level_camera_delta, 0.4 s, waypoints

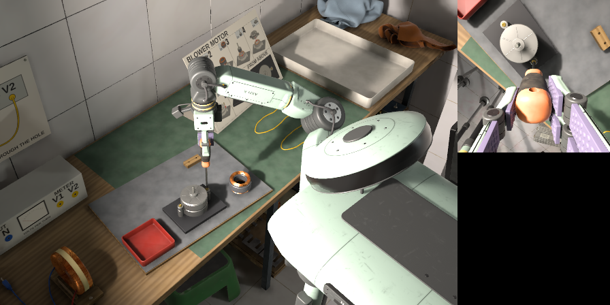R -64 1040 1098, 1 100 0, -2 0 100, 31. Base. Camera 2148, 0 70 72, 100 0 0

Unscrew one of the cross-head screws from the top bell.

R499502502500389500491 B500500500
